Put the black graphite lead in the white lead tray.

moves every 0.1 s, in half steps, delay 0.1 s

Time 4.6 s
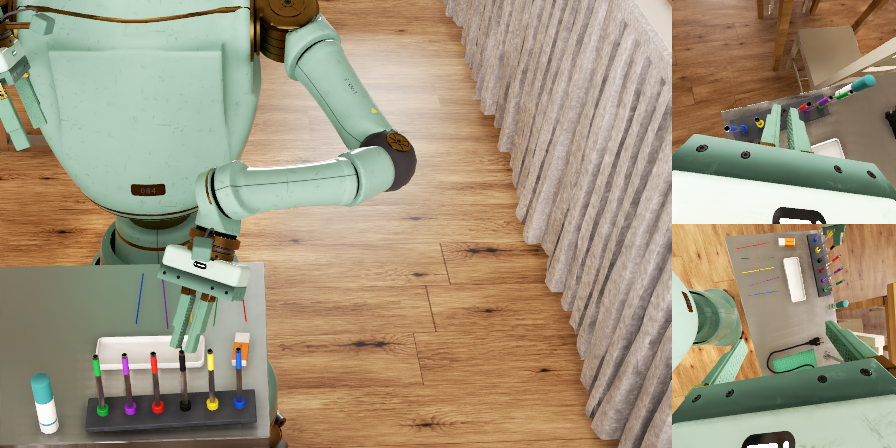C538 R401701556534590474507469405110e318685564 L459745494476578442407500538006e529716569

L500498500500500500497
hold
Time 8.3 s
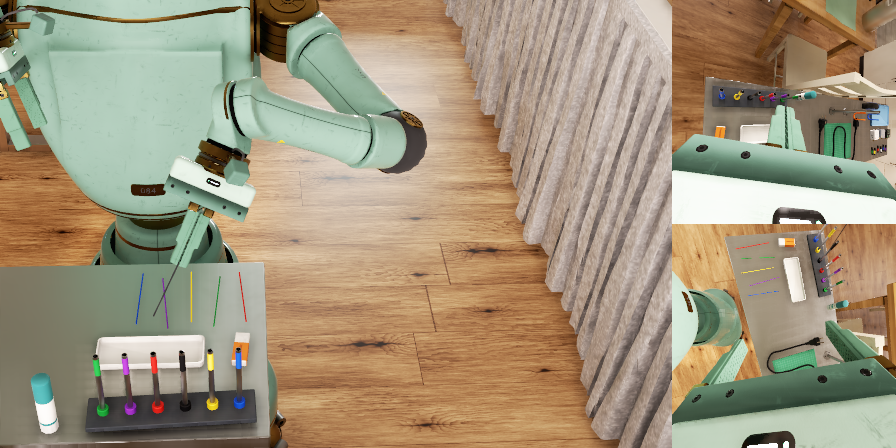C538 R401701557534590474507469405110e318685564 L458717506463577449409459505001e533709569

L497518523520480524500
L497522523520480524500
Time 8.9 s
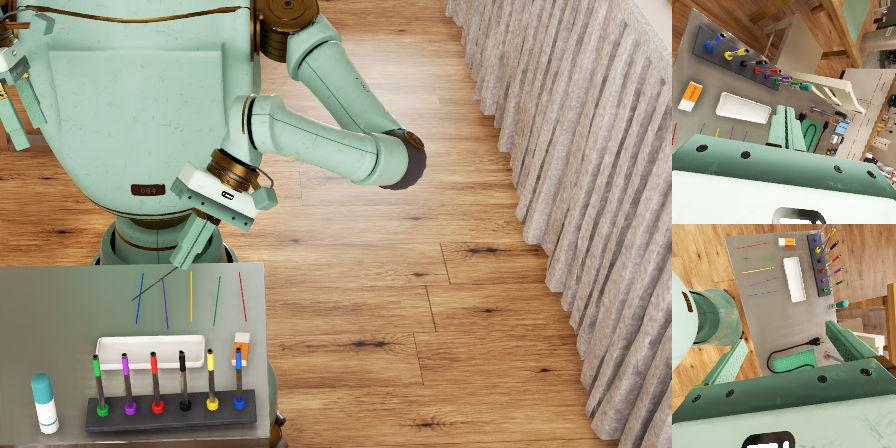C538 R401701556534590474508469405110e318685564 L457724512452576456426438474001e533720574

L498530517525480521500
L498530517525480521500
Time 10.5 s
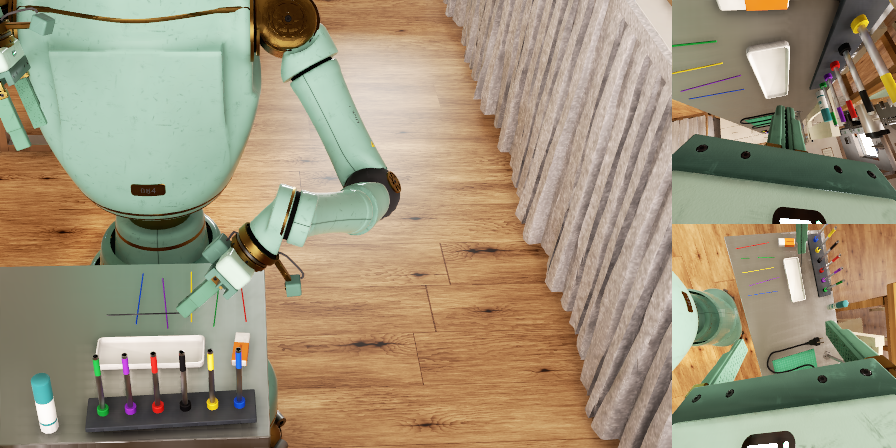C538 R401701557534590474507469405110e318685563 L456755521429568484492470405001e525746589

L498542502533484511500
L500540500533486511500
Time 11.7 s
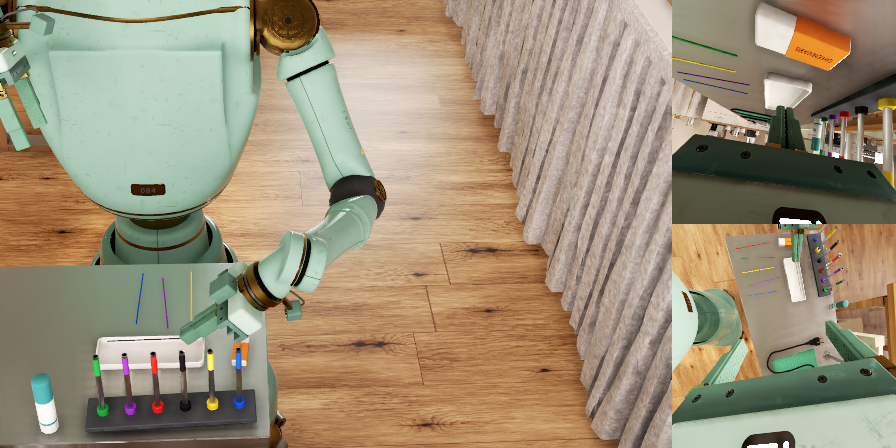C538 R401701557534590474507469405110e318684564 L455766521424565494507500400001e521750590

L498508502
L497518505
L497524505
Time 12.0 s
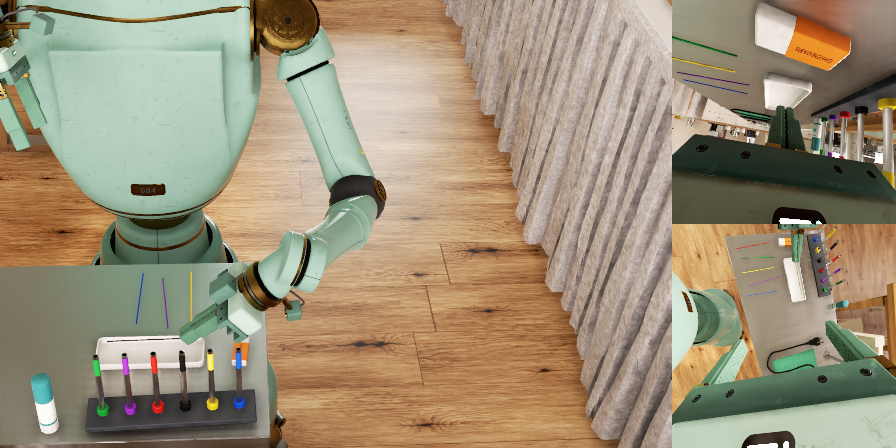C538 R401701557534590474507469405110e318684564 L455768522424565494507500400001e520750591

L497524505
L498520502
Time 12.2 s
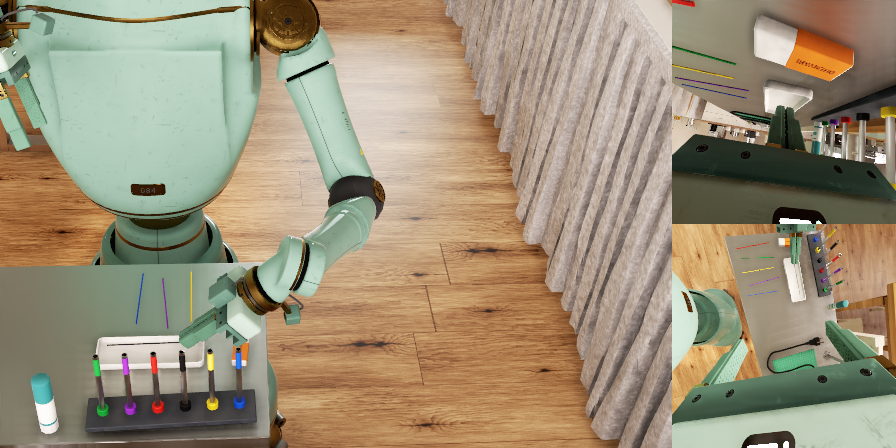C538 R401701557534590474507469405110e318684564 L455770522424565494507500400001e520751592

L498514502
hold
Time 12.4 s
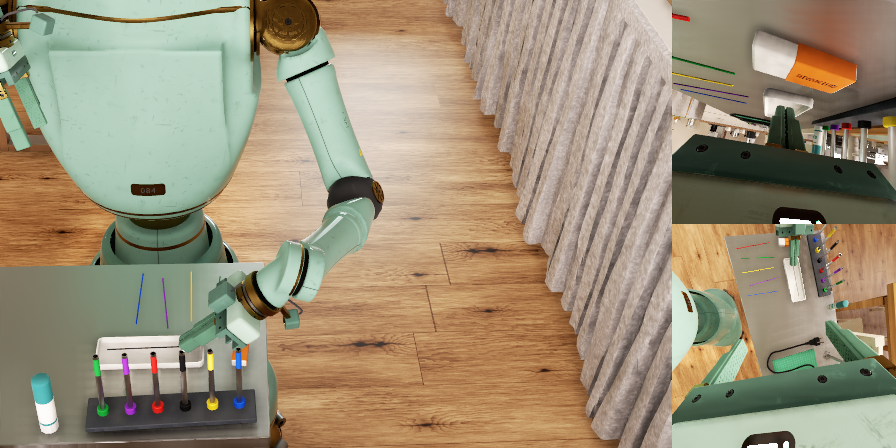C538 R401701557534590474507469405110e318684564 L455772522424565494507500400001e520752592

L500502500
L500500500
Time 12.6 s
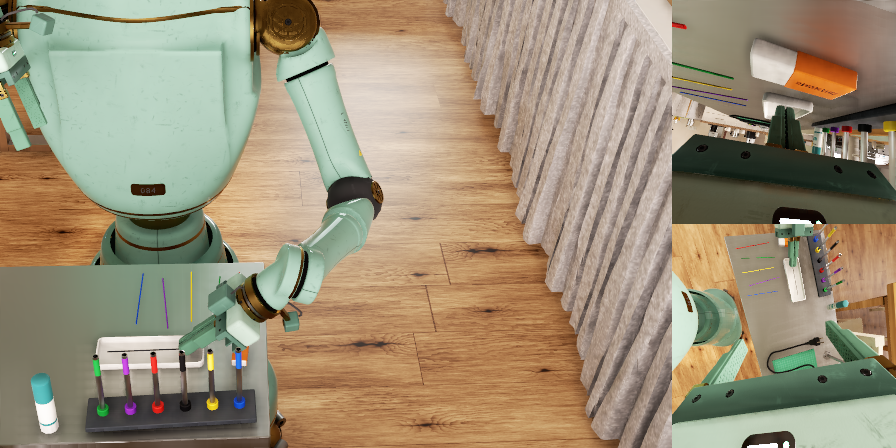C538 R401701557534590474507469405110e318684564 L455773522424565494507500400001e520752593

hold
hold
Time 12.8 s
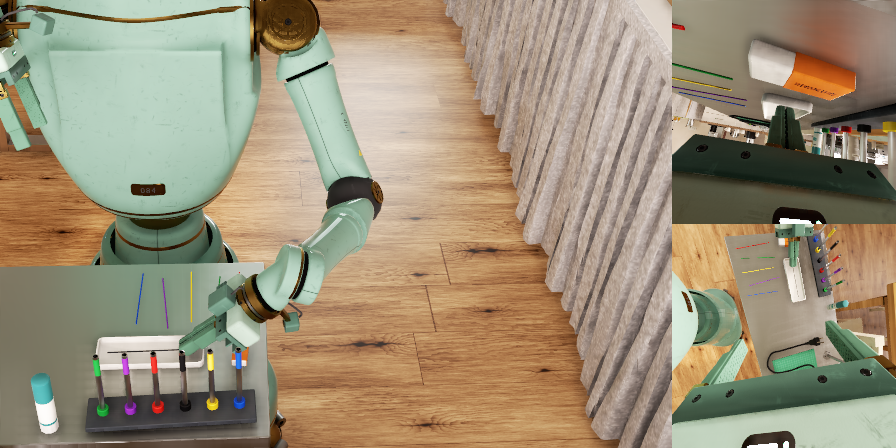C538 R401701557534590474508469405110e318684564 L455773522424565494507500400001e519752593

hold
L500500502500500500513
hold
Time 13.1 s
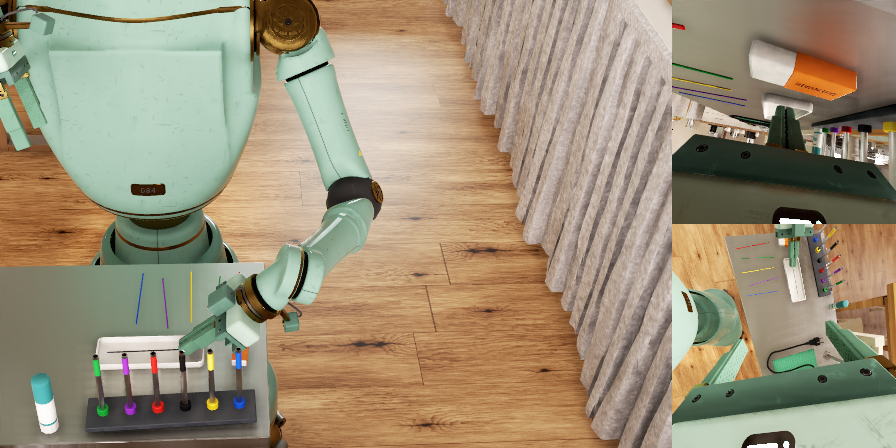C538 R401701557534590474507469405110e318684564 L455773522424565494507500400013e520752593

L500498500
L500498500
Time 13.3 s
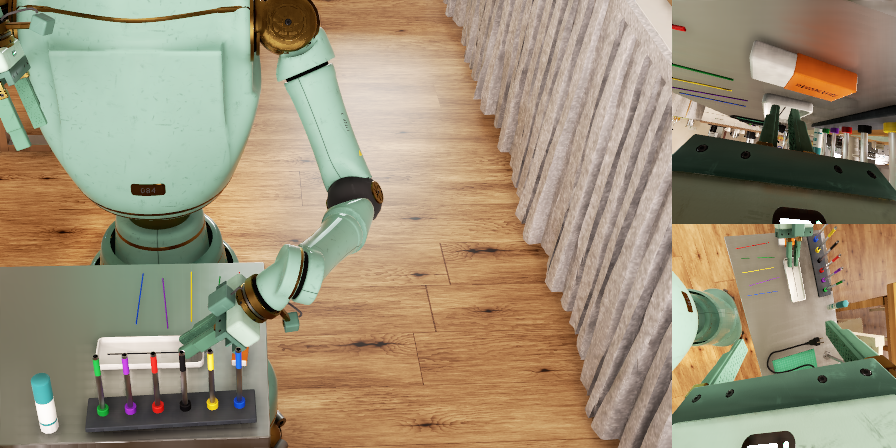C538 R401701557534590474507469405110e318684564 L455773522424565494507500400014e520752593

L500492502
L503478503
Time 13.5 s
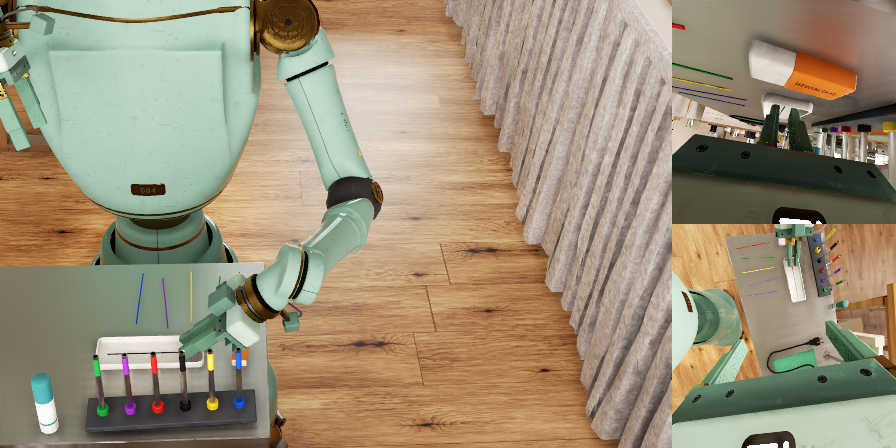C538 R401701556534590474507469405110e318685564 L455772522424565495507500400014e520752593

L507456505500500498500
L512436510501498496500
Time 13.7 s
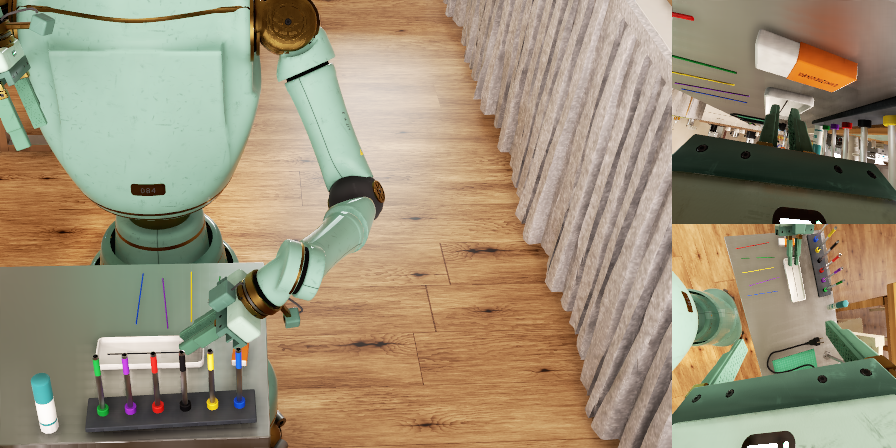C538 R401701557534590474508469405110e318685564 L455768523424565494507500400014e521750592

L519422520502496491520
L525414531501492487500
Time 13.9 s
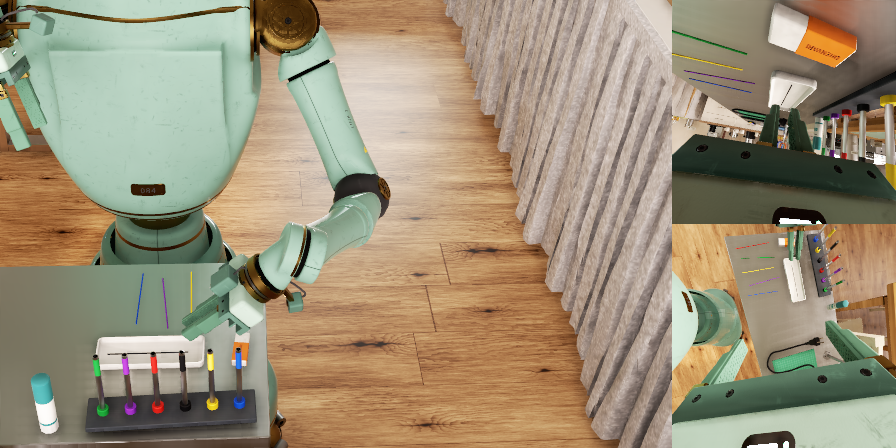C538 R401701556534590474508469405110e318685564 L457760524426567493509500400026e524748591

L531414538502490483529
L535416546503488479500e541462491
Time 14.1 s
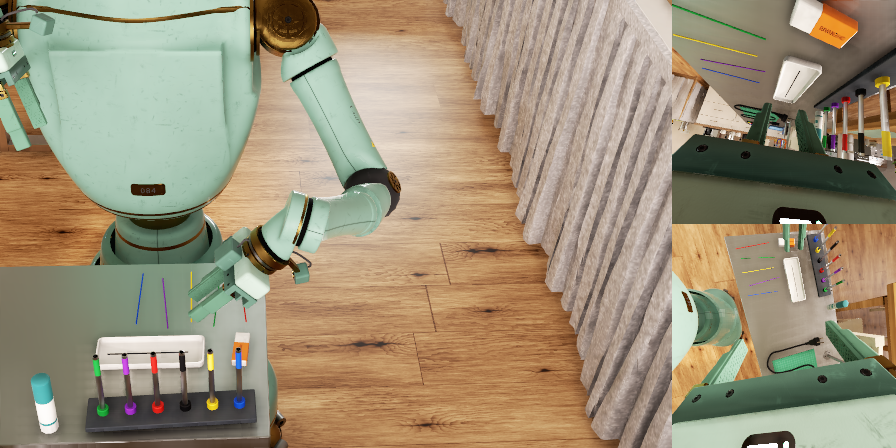C538 R401701557534590474508469405110e318685564 L461751528431572491513500401055e529744590

L533430546504488481520
L527448539504490483500
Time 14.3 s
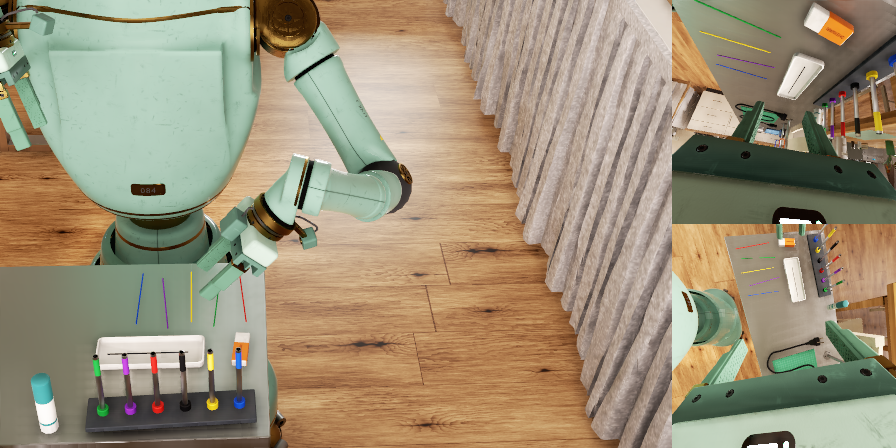C538 R401701557534590474508469405110e318685564 L464743533437577488518500402075e533741590

L518468525504494489500
L507486511
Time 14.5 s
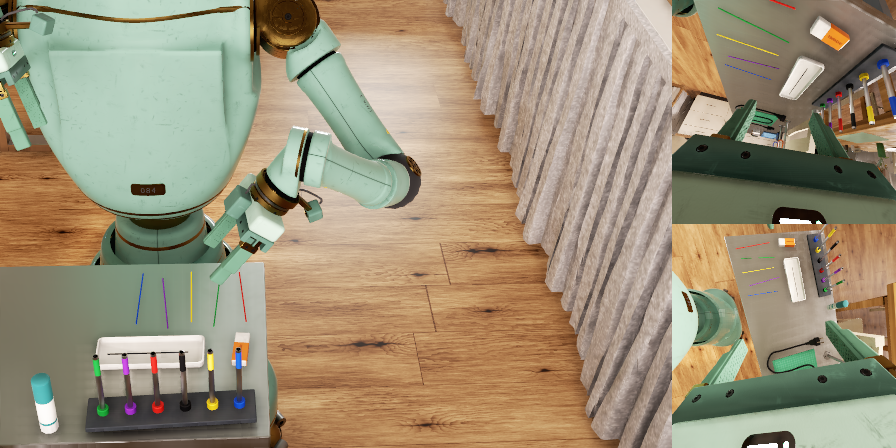C538 R401701557534590474507469405110e318685564 L466739536441580487521500402075e535738589

hold
hold
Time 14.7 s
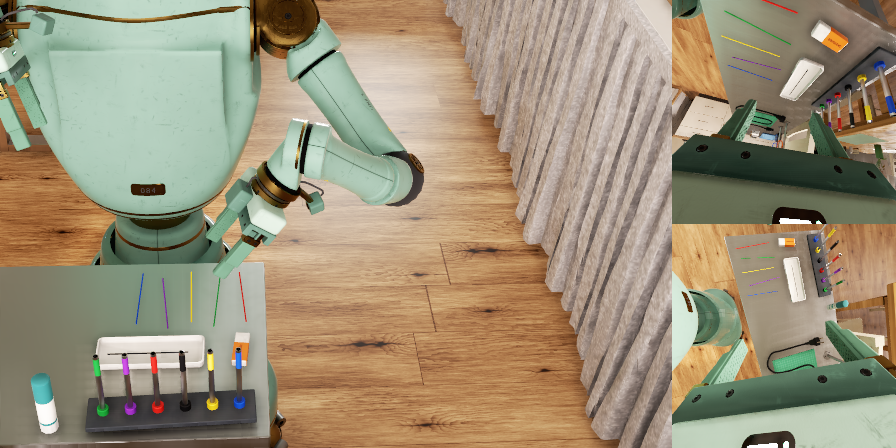C538 R401701557534590474507469405110e318685564 L466739536441580487521500402075e535737589

L500500502
hold
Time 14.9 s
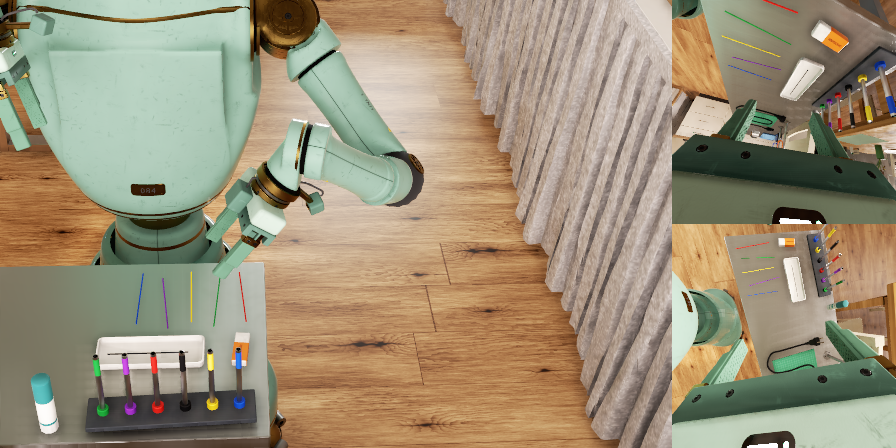C538 R401701557534590474507469405110e318685564 L466739536441580488521500402075e535737589

hold
hold
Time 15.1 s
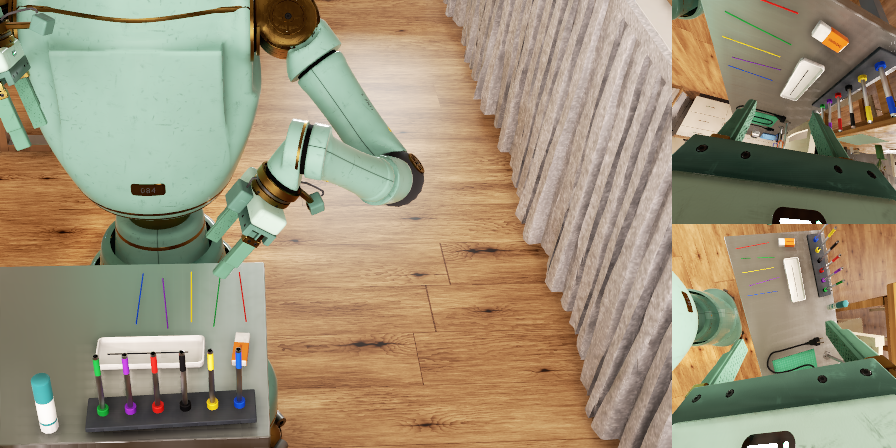C538 R401701557534590474508469405110e318684564 L466739536441580488521500402075e535737589

hold
hold
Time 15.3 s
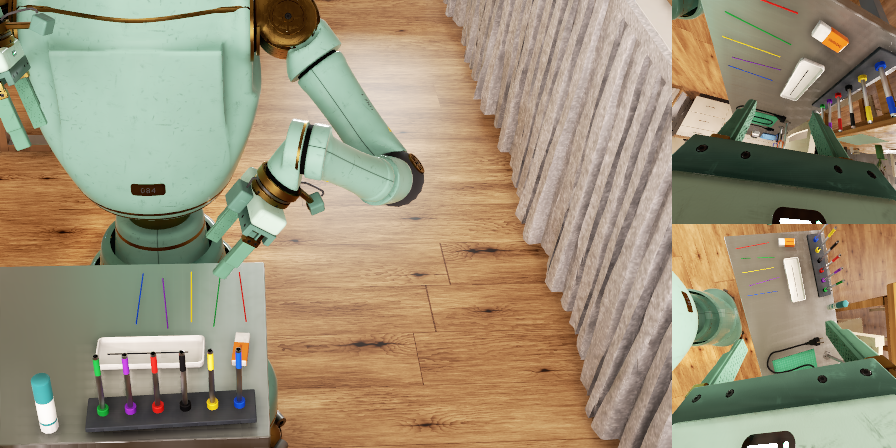C538 R401701557534590474508469405110e318684564 L466739536441580488521500402075e535737589

hold
hold
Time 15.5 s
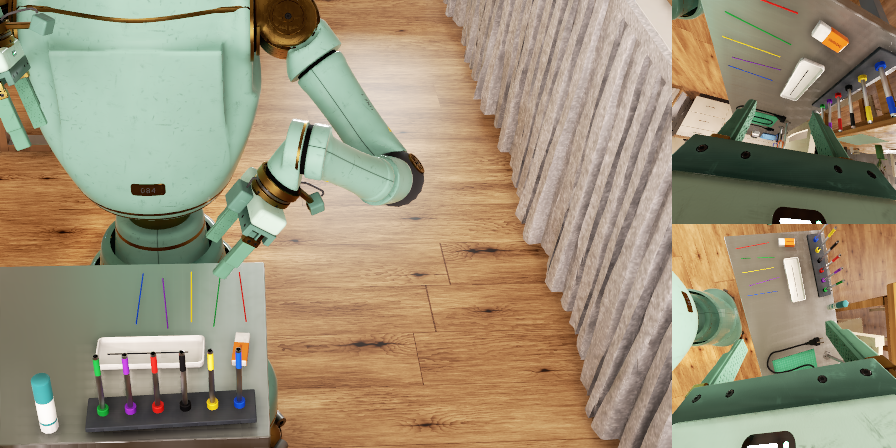C538 R401701557534590474508469405110e318684564 L466739536441580488521500402075e535737589

done
